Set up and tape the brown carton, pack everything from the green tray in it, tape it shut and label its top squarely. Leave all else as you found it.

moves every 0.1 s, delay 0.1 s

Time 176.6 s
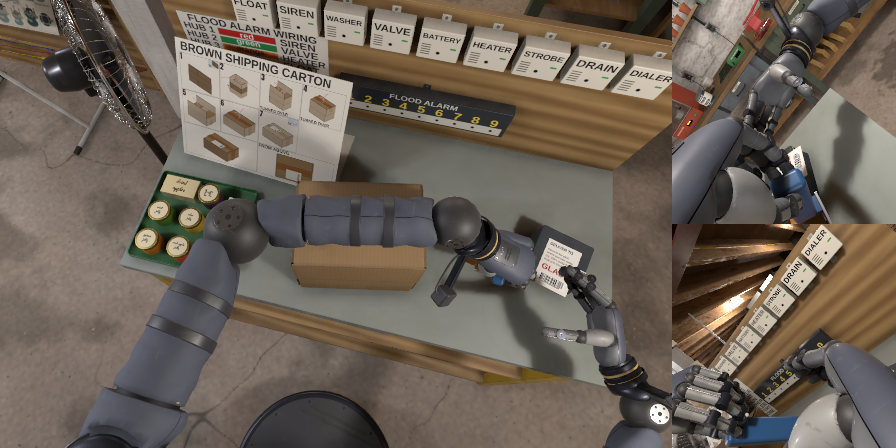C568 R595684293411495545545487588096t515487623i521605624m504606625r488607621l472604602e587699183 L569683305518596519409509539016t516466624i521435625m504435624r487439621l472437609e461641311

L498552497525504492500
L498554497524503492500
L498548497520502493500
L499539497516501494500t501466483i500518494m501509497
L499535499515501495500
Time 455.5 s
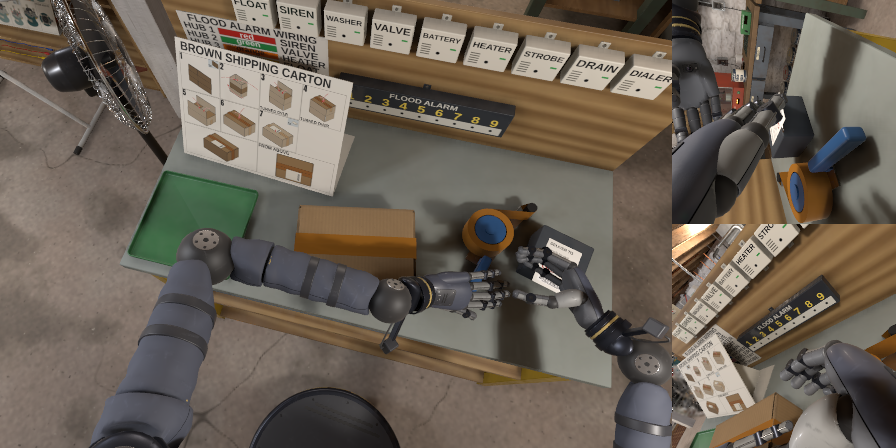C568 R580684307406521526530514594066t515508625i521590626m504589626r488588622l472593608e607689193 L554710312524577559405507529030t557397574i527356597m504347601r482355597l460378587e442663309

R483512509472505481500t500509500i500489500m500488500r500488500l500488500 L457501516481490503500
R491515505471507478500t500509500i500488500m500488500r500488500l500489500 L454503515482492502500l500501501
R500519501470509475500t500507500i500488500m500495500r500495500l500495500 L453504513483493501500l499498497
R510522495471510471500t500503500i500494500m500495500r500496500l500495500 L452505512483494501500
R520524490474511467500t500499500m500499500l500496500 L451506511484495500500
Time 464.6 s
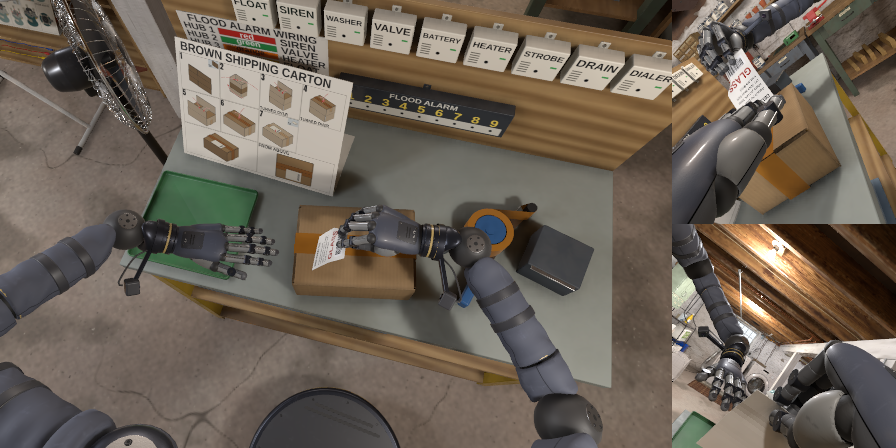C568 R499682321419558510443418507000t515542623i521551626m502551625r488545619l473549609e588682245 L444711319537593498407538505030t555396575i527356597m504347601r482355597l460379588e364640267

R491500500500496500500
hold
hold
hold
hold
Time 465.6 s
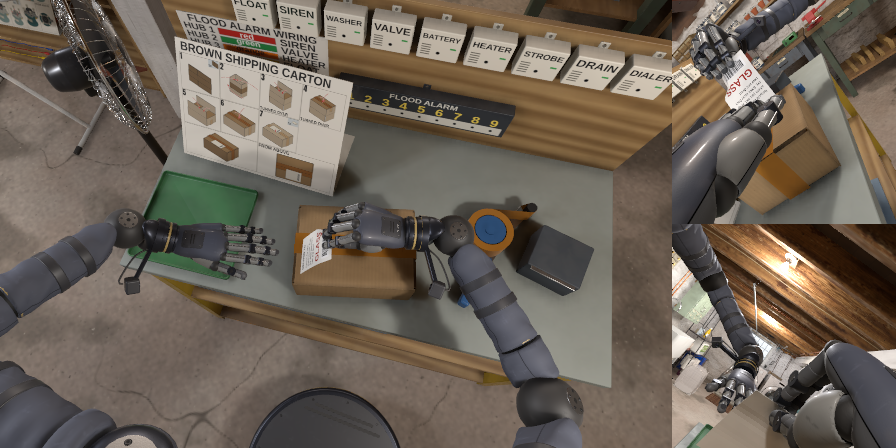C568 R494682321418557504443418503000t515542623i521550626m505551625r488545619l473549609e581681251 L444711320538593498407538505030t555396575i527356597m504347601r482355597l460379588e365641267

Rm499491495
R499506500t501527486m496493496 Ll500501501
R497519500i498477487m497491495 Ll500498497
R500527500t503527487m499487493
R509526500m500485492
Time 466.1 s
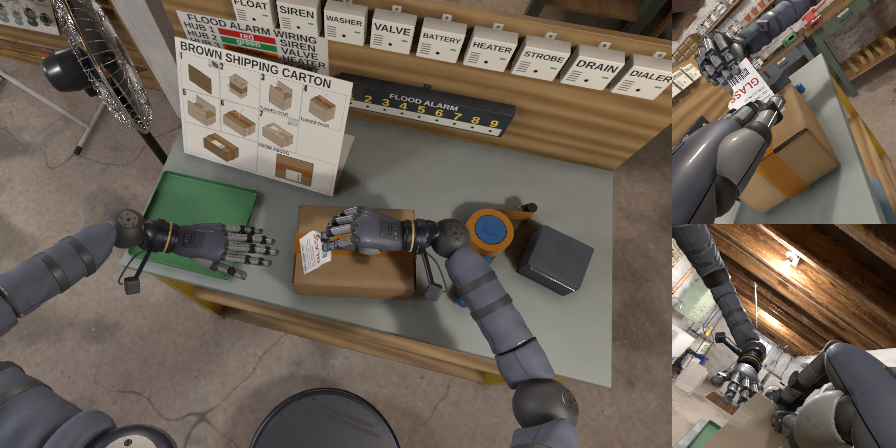C568 R494687321418557504443418503000t513542622i520549625m505553626r488545619l473549609e580682250 L444711320538593498407538505030t555396575i527356597m504347601r482355597l461380589e365641267

R518524499500500499500
R524524499500500497500t505527486i499478488m501485491
R527524498500500495500t506528486m503484490
R527524498500500494500
R525522498500500494500m501486492
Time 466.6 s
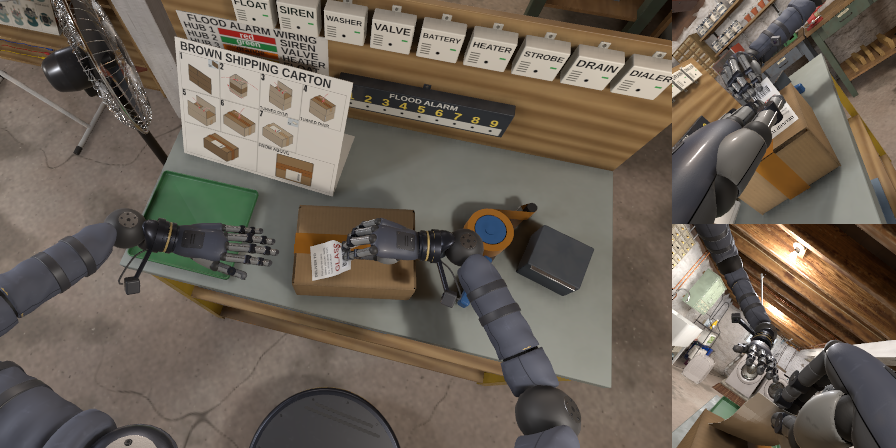C568 R505701320421561505439421503000t512541623i520549625m504552625r488545619l473549609e581685247 L444711320538593498407538505030t555396575i527356597m504347601r482355597l461379588e365641267

R521518499500500494500
R517514499499500495500m499488493
R512508499499500497500m497490494
R508505500500500498500
R504503500t507528486m498487493
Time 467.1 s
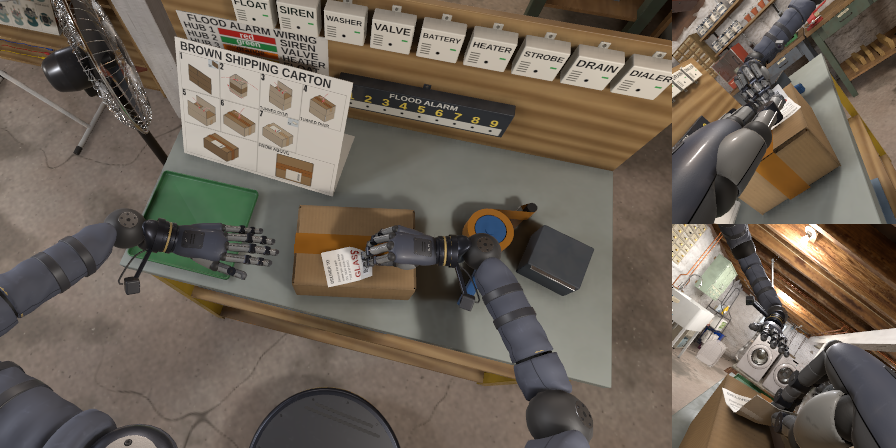C568 R515709319426567504433426504000t512542623i520549625m506554626r488546620l473549609e585683245 L444711320538593498407538505030t555396575i527356597m504347601r482355597l461379588e365641267

Ri499479489m500484491r501498499
hold
hold
R499500499499506499500t509528486i499480489m502483490
R498498497499512499500
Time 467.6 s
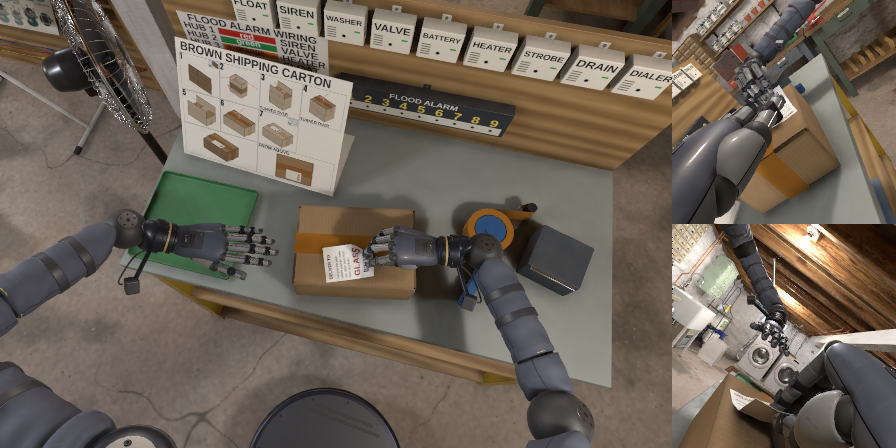C568 R515709320427568505432426504000t511541623i520548625m502553625r489545619l473549609e586683245 L444711320538593498407538505030t555396575i527356597m504347601r482355597l461379588e365641267

R500497495500515500500
R501498495500515500500 Ll500501501
R501500495500513500500t510528485m501485491r500501501 Ll499498497
R501502497500510501500
R502504499500506501500
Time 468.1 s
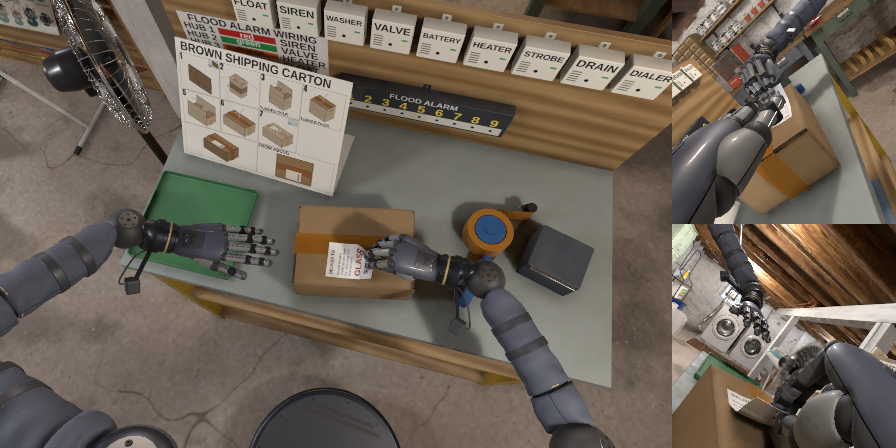C568 R515708318431568523435427521000t512541623i520548625m504553625r489545619l473549609e594687233 L444711320538593498407538506030t555396575i527356597m504347601r482355597l461380589e365641267

R503504500
R503504499
hold
Ll500498497
Rt511528486
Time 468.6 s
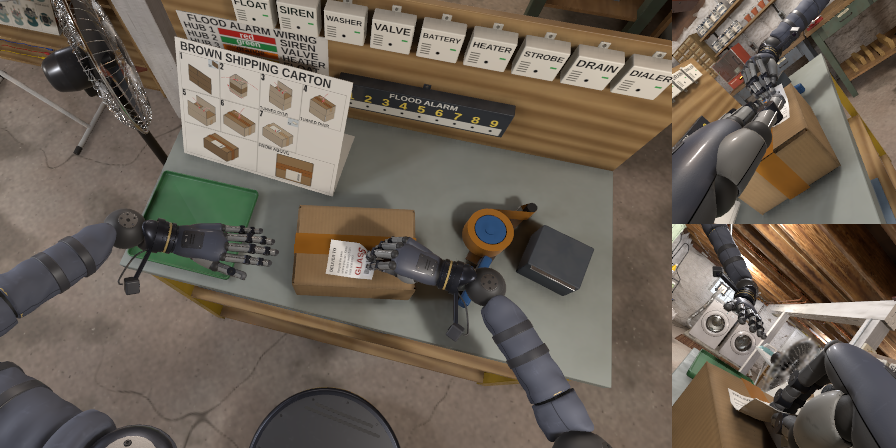C568 R516709318431567526437426523000t512541623i520548625m504553625r489546620l473549609e595688230 L444711320538593498407538505030t555396575i527356597m504347601r482355597l460379588e365641267

hold
R500502499499497499500
R501501498499494499500
R501502499499493500500
R501504501500494500500
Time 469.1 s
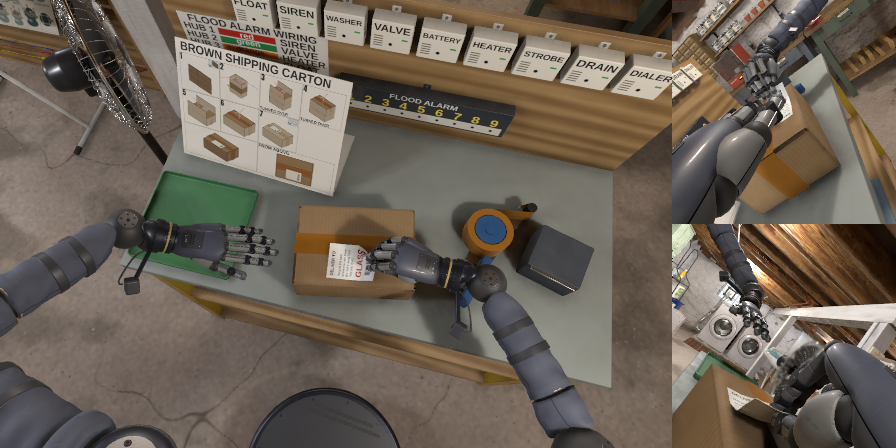C568 R516709317430568522435427520000t513541623i520548625m504553625r489546620l473549609e595687232 L444711320538593498407538505030t555396575i527356597m504347601r482355597l461380588e365641267

hold
hold
R501503500499499499500
Rt512528486
hold
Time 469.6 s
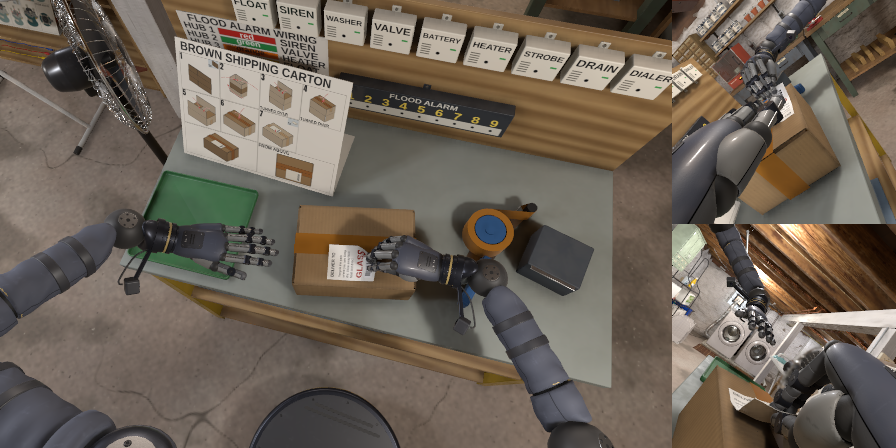C568 R516709317429568519434427517000t513541623i520548625m504553625r489546620l473549609e593687234 L444711319538593498407538506030t555396575i527356597m504347601r482355597l461380588e365641267

L504501500
R500503500499499500500 L520507500
R501503501499498500500 L537514499
L546520498
L548522498
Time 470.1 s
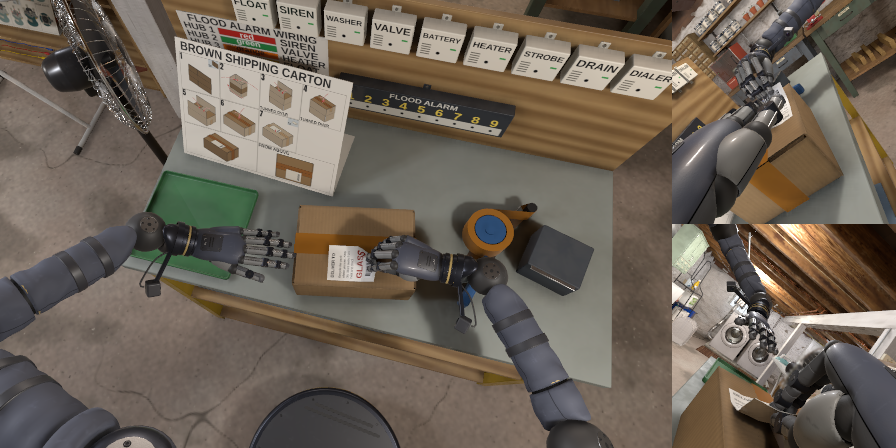C568 R516709317429568518434427516000t513541623i520548625m504553625r489546620l473549609e593687235 L454715319537593498407538506030t555396575i527356597m504347601r482355597l461379588e367644271

R500503500t513529486m501484491 L545521498e520521523
L540520498e520518521
L526520499e515515514
L513520500e510513507
L504518500e506510503
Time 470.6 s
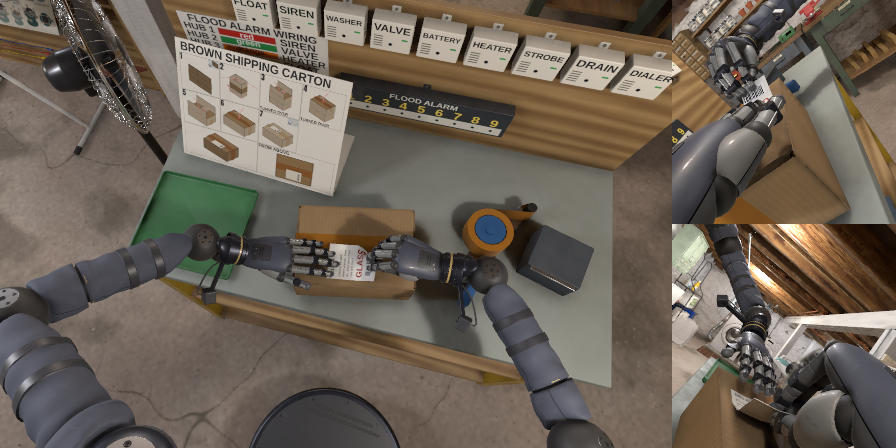C568 R516709317429568518434427516000t513541623i520549625m503553625r489546620l473549609e593687235 L474727318537593498407537505030t555396575i527356597m504347601r482355597l461379588e377655282

L501516500
L500510500r500501501
Lm500499500r500503504l499498497
Li500501500
Lm500501502r500504505l499498497
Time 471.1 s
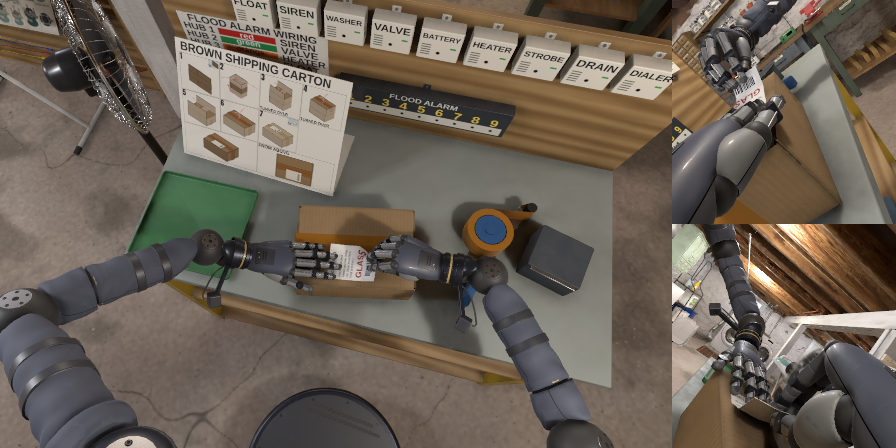C568 R516708317429568518434427516000t513541623i520549625m503552625r489546620l473549609e593686235 L475731318539592499408539506031t555396575i527356596m504345599r482353594l460378587e379659282

Li500501501r500502504
Lr500503504l500498497
Rt511522490i499484492m502488493 Lr500504506l500499496
R500503501t504508498i500494498m501496498 L499503501i501502502m501502502r500505506
R500502501t500499500i500501500m499501500r500501500l500501500 Ll500499498
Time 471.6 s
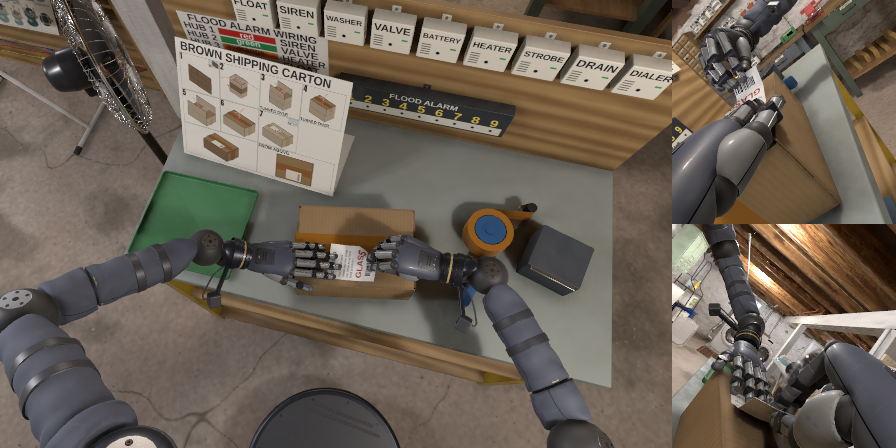C568 R516708317429568518434427516000t514541623i520549625m507552625r489546620l473549609e593686235 L475731318539592499408539506031t555396575i527356595m504345600r482352595l460377585e379659282

R500501500t499498500i500502500m497502500r500503500l500502500 Li500502502m500503503r500506506l500500501
R500501500t500496500i500503500m499503500r500504500l500504500 Li500502503m500504504l500502503
R500500501t500495500i500503499m499504499r500505500l500505500 Lm500504505l500501501
R500498501t501484501i500516500m499512500r500516501l500517500 Lr500505506
R500497501t501481501i500515500m500511500r499515501l499514500 Lr500505506l500499499
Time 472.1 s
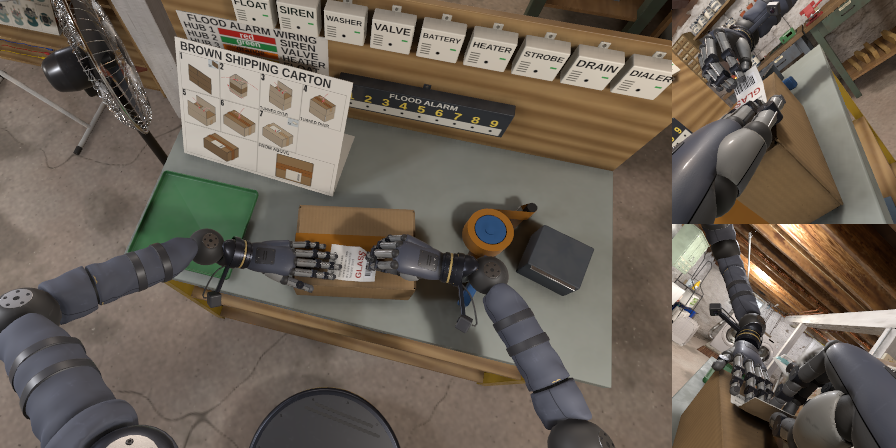C568 R516708317429568517434427516001t514539623i521554625m504557624r489551620l473553609e593686235 L475731318539592498408539506030t555396575i527356597m505346601r483354596l460378585e379659282

R501498500t501480501i500511500r499512501l500509500 Lm499504505
R507500499t500484501i500503500r499507501l500506500 Lm499504504r500506507
R512499498t500499501 Lm499503504
R518497497t500506500 Lm499503503
R524493495t500508500 L500504500m499504504
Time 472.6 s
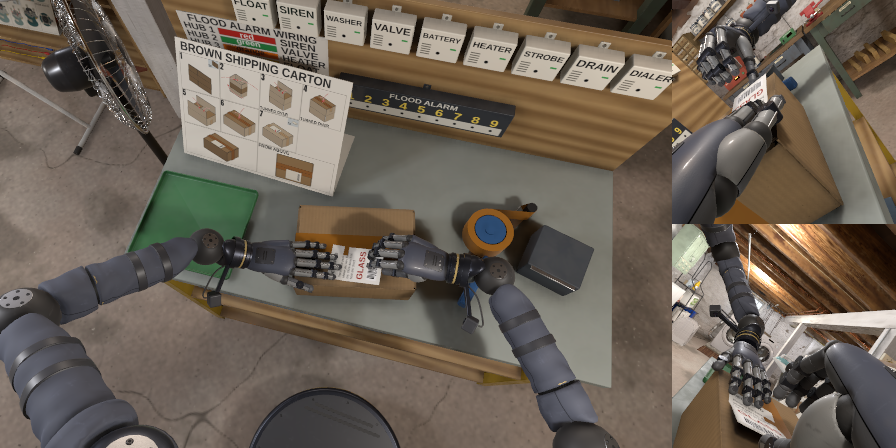C568 R520707316429568517434427516033t515520624i521567625m504567625r487567621l473569609e595686234 L475731318539592498408540506030t555396575i527356597m505346601r483355598l460377585e379659282

R531487493500503500500l500501500 L508504500m499508507
R537480491500507500500e523493474 L518505499i499502502m499508508r499504504
R539472490500511500500 L524505498m499503502
R539465490500515501500 L526506498m499502501r499503503
R537461490500516501500 L527506498m499502500r500502502
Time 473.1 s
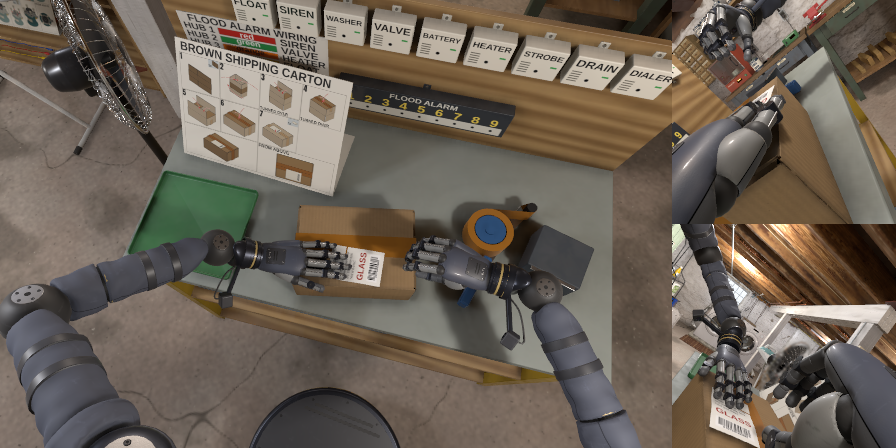C568 R538696312432568527436427524026t515526624i521567625m504567625r487568621l473570609e606681223 L483731318541591499409541505028t555396575i526358599m504348604r482357600l460377585e382661284

R533463490500516500500 L527506497i500500499m500502500r500501501
R521475492500516500500 L526506498i500500499m500502500
R510488493500515501500 L525505499m501503501r501502502e520497518
R505494492500515501500 L524504499i500501502m501500499r501502502
R505494492500516500500 L523504498i500501502m501499498
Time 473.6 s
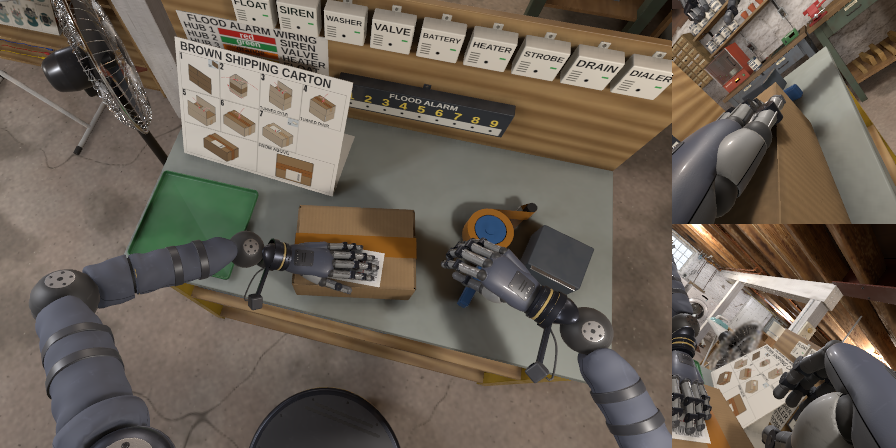C568 R551682307443568546447427542026t515526624i521567625m504567625r487568621l473570609e618671204 L497731317540592498409540505029t555396575i526357596m504347601r482355598l460377585e390664291

R505494492500516500500 L521504498m500498498
R505494492500516500500 L518502499i500501502m500502504
R505494493500514500500 L511494499m500500502
R503494495500512500500 L505486500i501501502m500499500
R503495495500511500500 L500480501i501500500m500500501
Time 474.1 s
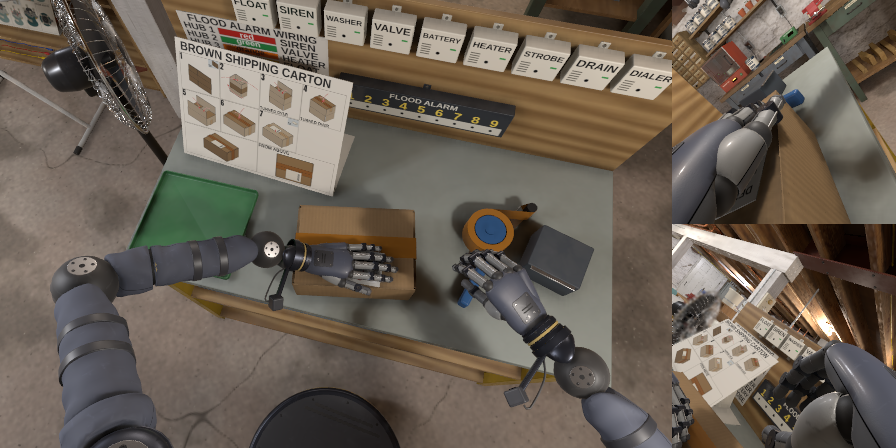C568 R554679303458568560461427556026t515526624i521567625m504567625r487568621l473570609e623659194 L505730316538592498408539505030t555396575i526357598m504347601r482357599l460377585e397663296

R503495495500509500500 L493477501i500500499r500499499e492478503
R503497495500508500500 L487475500r500498498
R503497495500508500500 L484474500i499500500
R503497496500508500500 L483474500i500501500
R502498496500506500500 L480474501
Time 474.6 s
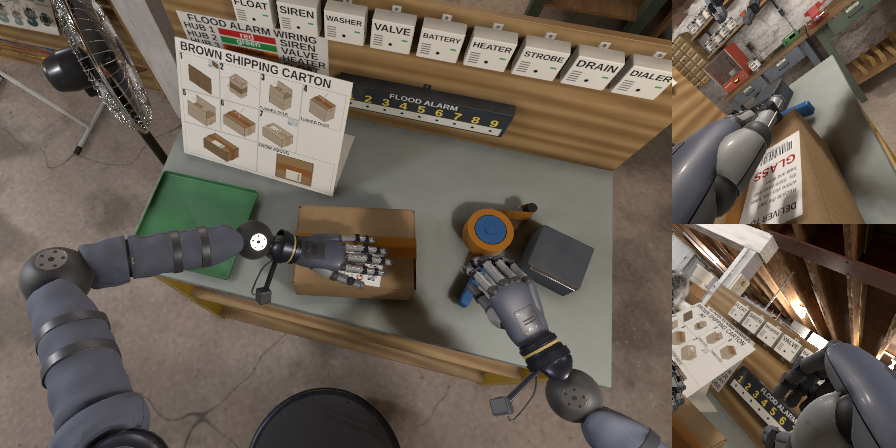C568 R556676301469568566471427562026t515526624i521567625m504567625r487568621l473570609e627645194 L500717316538593498407538505028t555396575i526359600m504347602r482356598l460377585e392653296

R502498496500504500500 L476475502
R503497496500504500500 L474475502i501495494
R503496496500503500500 L474475501
R503497496500502500500 L474479501
R503497496 L473482501i500497496e483488483
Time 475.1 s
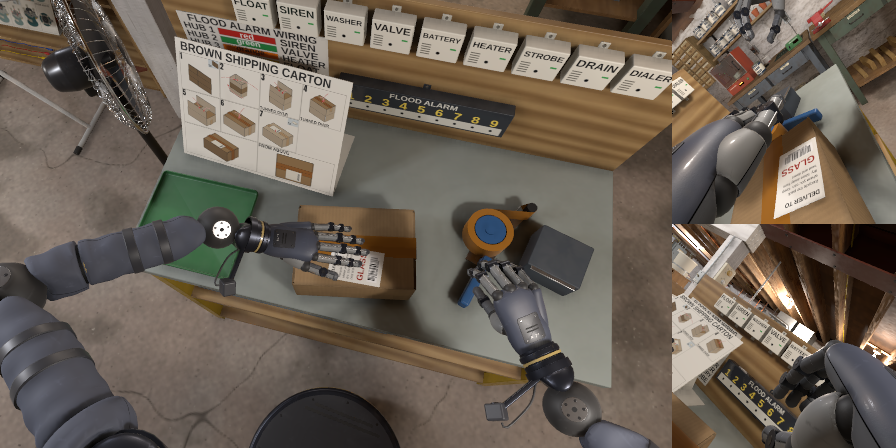C568 R558674299474568569476426564026t515526624i521567625m504567625r487568621l473570609e627643192 L486703317538593498408538506028t555396575i527359600m504347602r482356598l460377585e380646288

R503497497 L472484501i500501500
R503496496 L470483502
R504495494 L463483502i500497496
R505494494 L463485502
R503496496 L477492501
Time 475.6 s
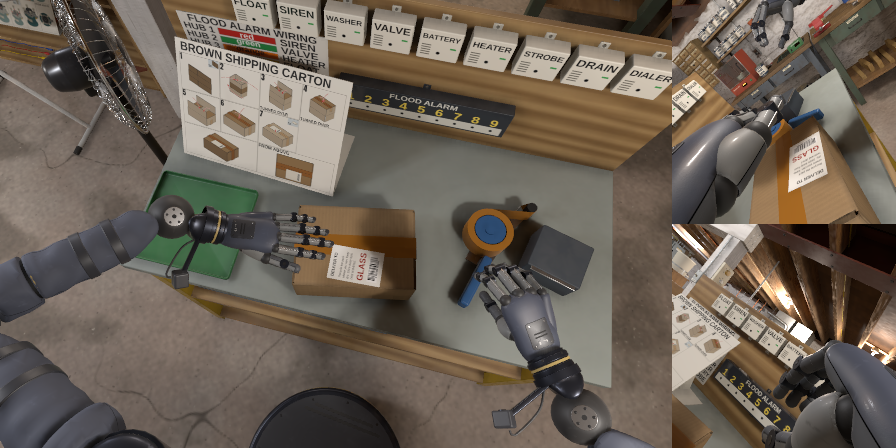C568 R560672297474568569477427564026t515526624i521567625m504567625r487568621l473570609e627641188 L469693318538593498408538505027t555396575i526361602m504347602r482356598l460377585e370640277

hold
hold
hold
hold
Li500501500
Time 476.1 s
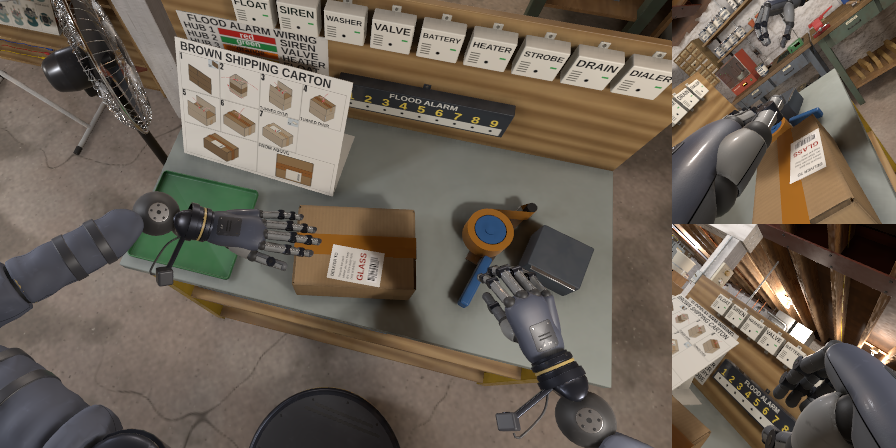C568 R560672296474568569477427564026t515526624i521567625m504567625r487568621l473570609e627641186 L465692319537593498407538505028t555396575i526359601m504347602r482356598l460377585e368639273

R500499499 L500500499i500497496
hold
Li501495494
R500500500
hold
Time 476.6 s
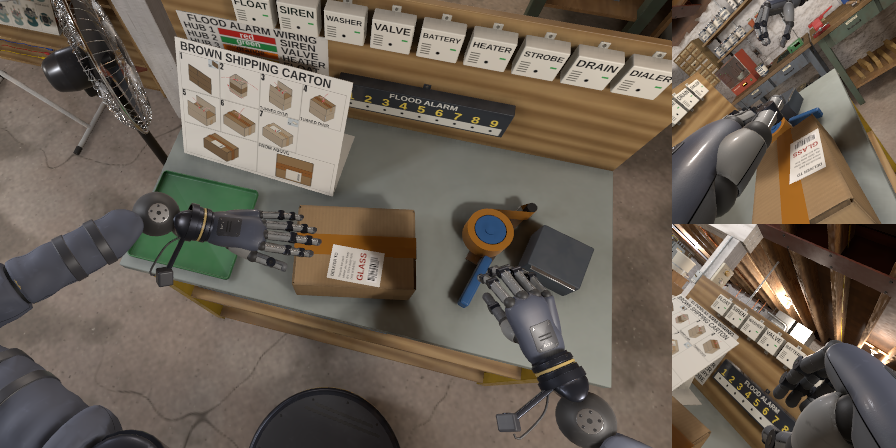C568 R560672296474568569477427564026t515526624i521567625m504567625r487568621l473570609e627641186 L465692318537593498407538505028t555396575i526359600m504347602r482356598l460377585e368639273

L504505500i500501500
L518520502
L531534504i500501500
L537540505i500495494e524517530
L536538505e525516528
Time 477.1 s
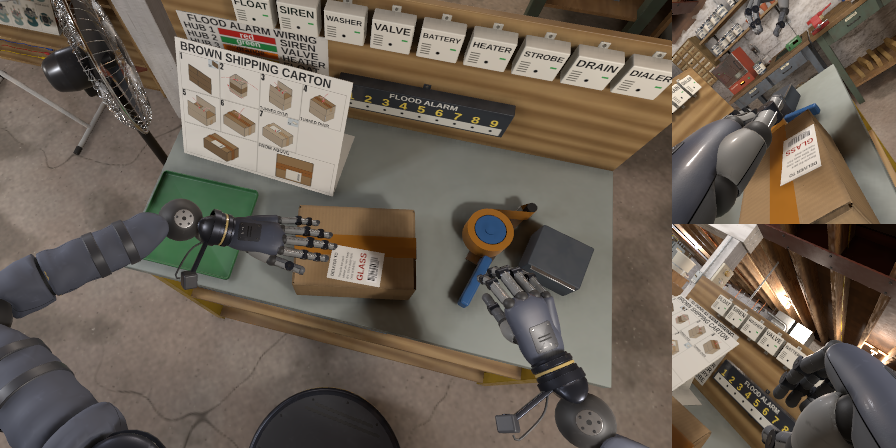C568 R560671296474568569477427564026t515526624i521567625m504567625r487568621l473570609e627641186 L475703319537593498407538506027t555396575i526363604m504347602r482356598l460377585e372642279

L531532503
L527528500
L525526500
L525526500
L523528501i500501500
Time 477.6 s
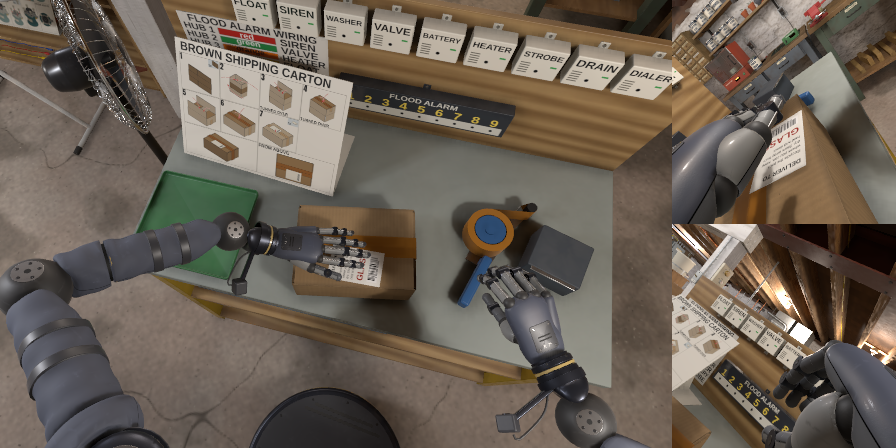C568 R560671296474568569477427564026t515526624i521567625m504567625r487568621l473570609e627641186 L491720320537593498407538505028t555396575i526359601m504347602r482356598l460377585e386652292

L519529501i501497496
L510524500e513514504
L499517500
L487509501
L479506502
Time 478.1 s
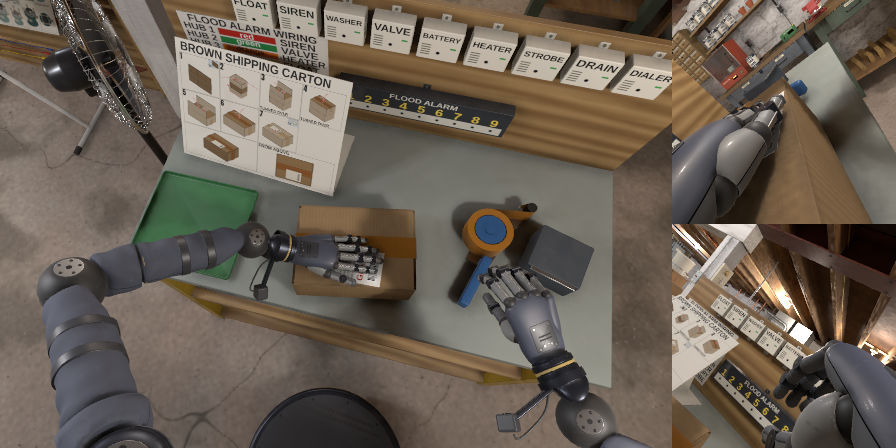C568 R560672296474568569477427564026t515526624i521567625m504567625r487568621l473570609e627640186 L497731321539592498408539506031t555396575i527356597m504345600r482354596l460377585e394661295

L473504505i500500499
L472504505i500503503
L472504505i500501499m500503503
L472504505i500503502m500503504r500502503
L471504504i500504502m500504504
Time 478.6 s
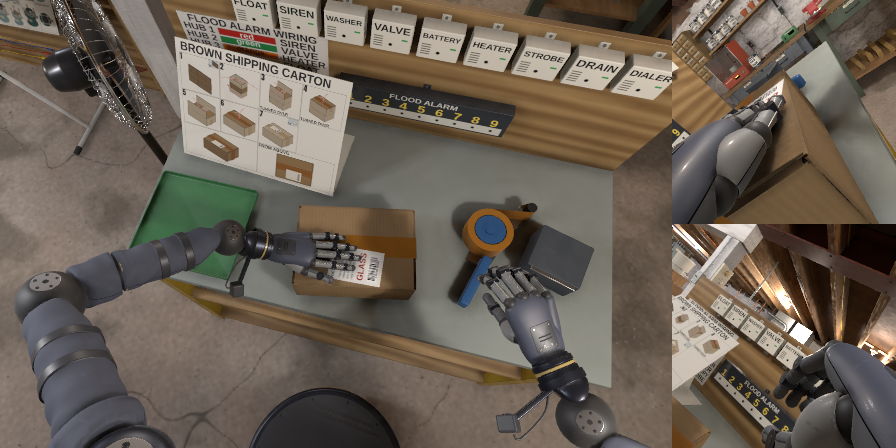C568 R560672296474568569477426564026t515526624i521567625m504567625r487568621l473570609e627640186 L484731323539592498408539506031t555396575i527356596m504345600r483354596l460377585e387661289

L471503504i500501499
L472504505i500502500m500504504r500503503
L475504505i500500498m500504505r500504504
L478503503i500498496m500504505
L481500502i500501501
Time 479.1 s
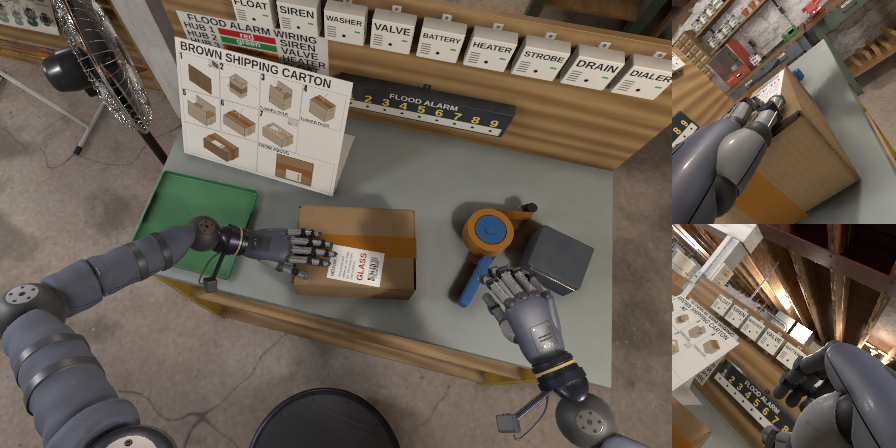C568 R560672296474568569477426564026t515526624i521567625m504567625r487568621l473570609e627640186 L471732325539592498408539506031t555396575i527356594m504345599r483354596l460377585e381659284

L483490502i500499500m500506506r499504504
L485480501i500498500m500505506
L486474501i500500501m500502503r500500501
L487472500i500502504m500498498r500498498
L487471500m500497497
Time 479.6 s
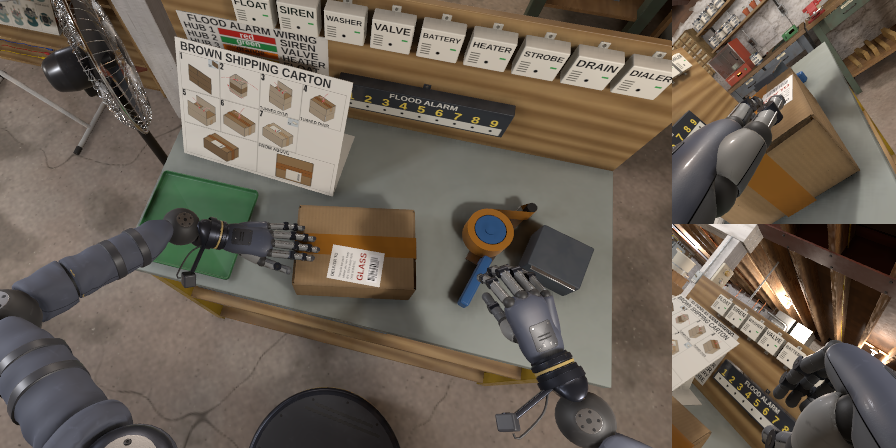C568 R560672296474568569477427564026t515526624i521567625m504567625r487568621l473570609e627640186 L463723326538593498408538505029t555396575i527355594m504349606r482356599l460377585e375654280

L486471501r500498497
L485469501m500499498r500497497
L484467501
L483466501m500500499r500498497
L485470500r500498498
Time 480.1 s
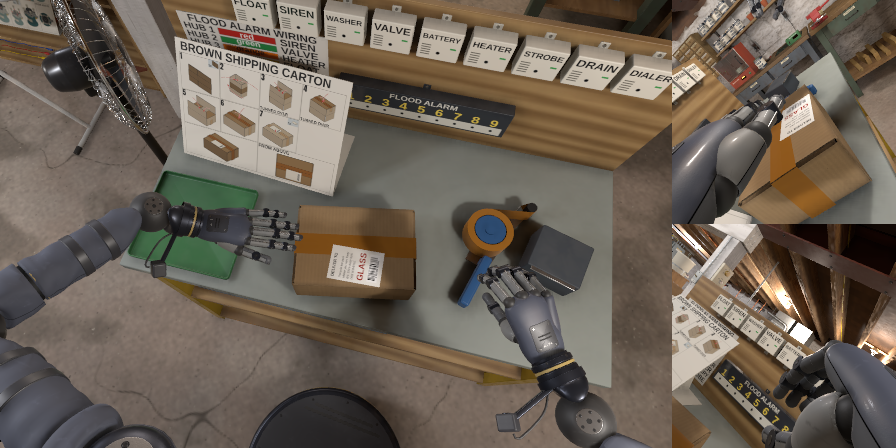C568 R560672296474568569477427564026t515526624i521567625m504567625r487568621l473570609e627640186 L455706326537593498407537505029t555396575i527356597m504347602r482355598l460377585e369645274

L491484500r501500500
Lr500501501
hold
hold
hold
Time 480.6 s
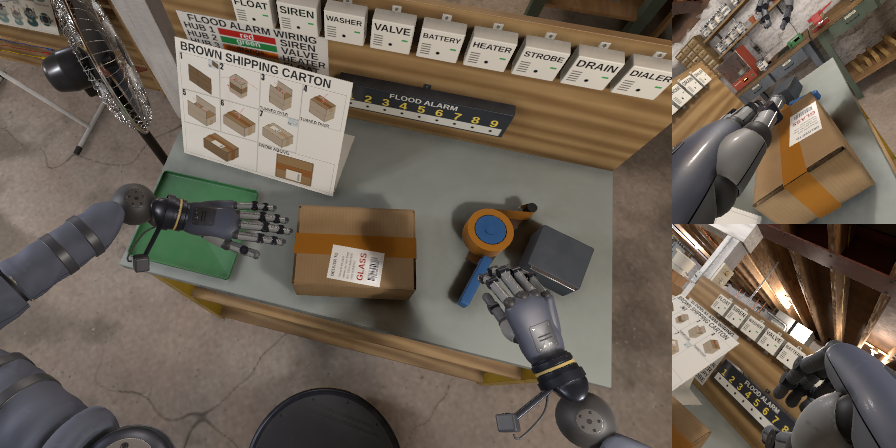C568 R560672296474568569477427564026t515526624i521567625m504567625r487568621l473570609e627640186 L452700327538593498407538505030t555396575i527356597m504347602r482355598l460377585e367642271

hold
B500500505
B500500519
B500500536
R498500501 L498500500 B500500551
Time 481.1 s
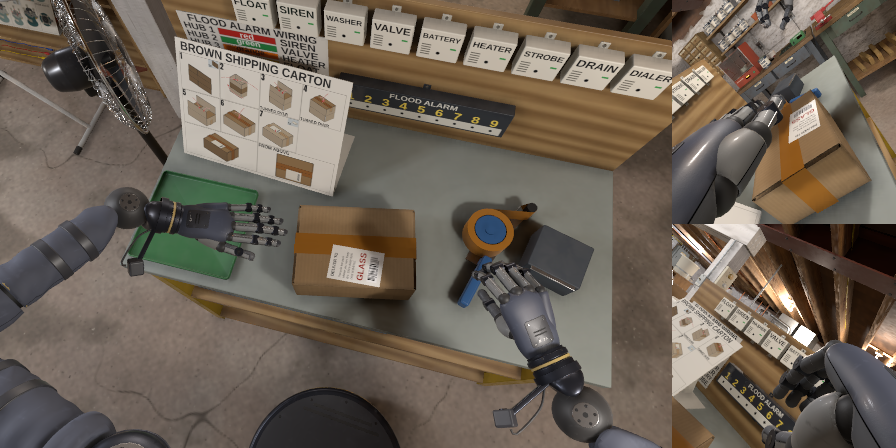C568 R557672299472568568474426563026t515526624i521567625m504567625r487568621l473570609e627640189 L447700325537593499407537502030t555396575i527356597m504347602r482355598l460377585e366642269

B500500560
B500500566
L499500499 B500500567
R500500500 B500500564
B500500556
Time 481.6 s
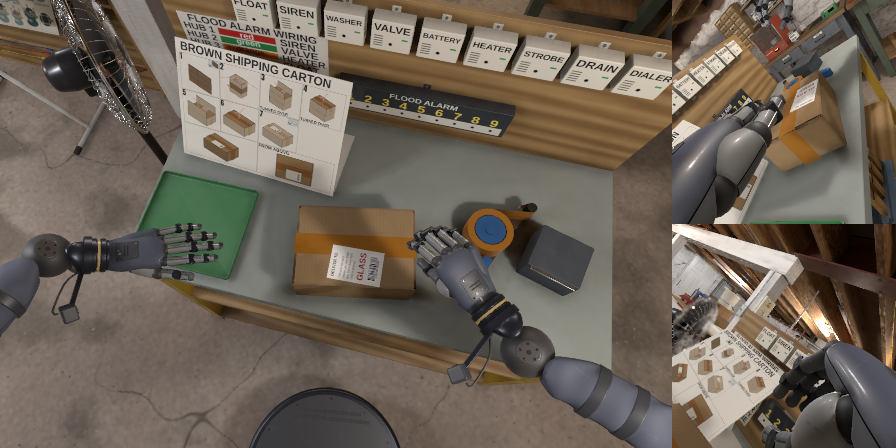C568 R530672313457568559460427555026t515526624i521567625m504567625r487568621l473570609e625640221 L417700312537593508409538480030t555396575i527356597m504347602r482355598l460377585e352642240

B500500543
R501500499 L501499501 B500500528
R502500499 L502499501
R503500499 L503499501
hold
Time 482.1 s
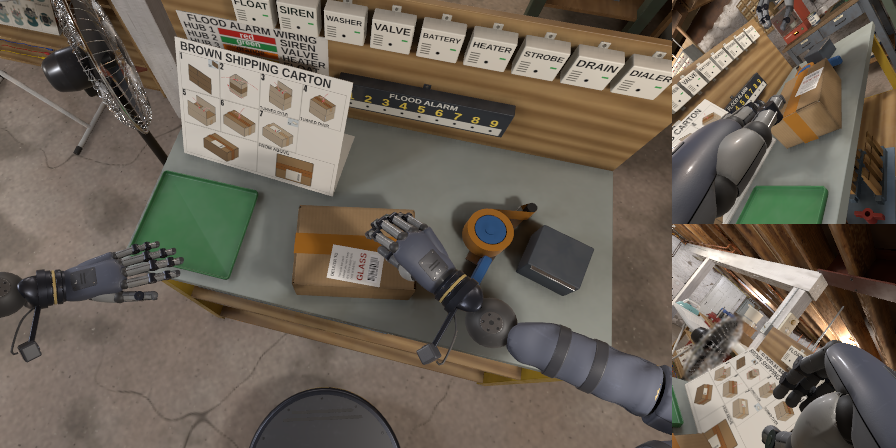C568 R516672317450568554454427550026t515526624i521567625m504567625r487568621l473570609e620641240 L404700304536593512412538470030t555396575i527356597m504347602r482355598l460377585e347642220

hold
hold
hold
R500500500
R502499503501501500500
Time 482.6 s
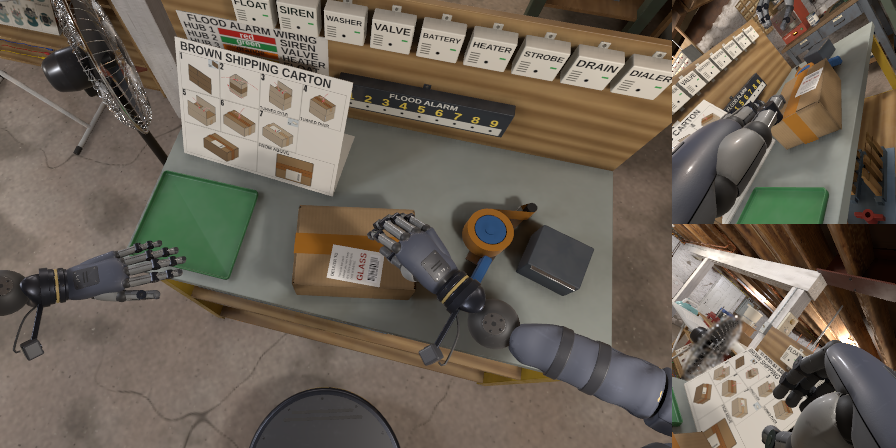C568 R517672317450568554454427550026t515526624i521567625m504567625r487568621l473570609e620640240 L405700304536593512412538470030t555396575i527356597m504347602r482355598l460377585e347642221

R503499507502502499500
R504498511503504498500
R506497516503506497500e498504505
R509497520504507496500e497508505
R512497523505509495500e497508506
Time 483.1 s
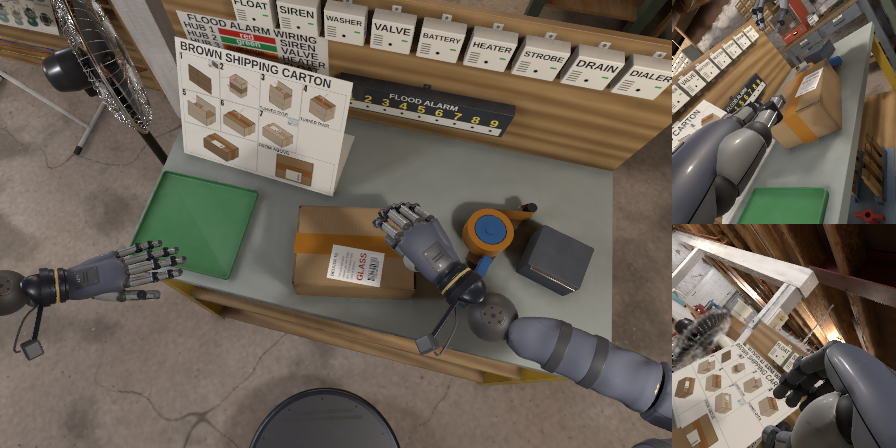C568 R519671323457567560455426550026t515526624i521567625m504567625r487568621l473570609e619641241 L405700304535593512412538470030t555396575i527356597m504347602r482355598l460377585e347642221

R516497526505510494500e497508506
R519498529504512492500e496511507
R522501530502513491500e495515507
R524503529500514490500e495516507
R528507527498514489500e493517507
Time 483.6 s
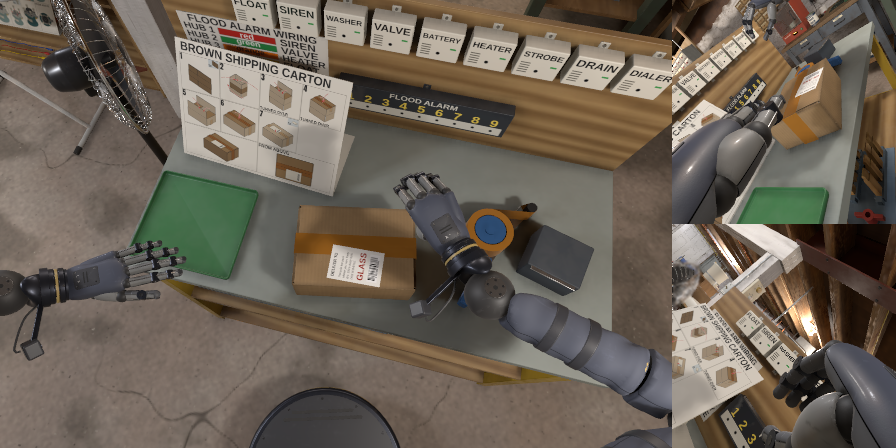C568 R530670338480567571456429555026t515526624i521567625m504567625r487568621l473570609e617647245 L405700304535593512412538470030t555396575i527356597m504347602r482355598l460377585e347642221

R531511525496514488500e493518506
R533516521493513488500e493520504
R534520515489512488500e493520503
R534525509486509487500e492523501
R533529503483506488500e492525498
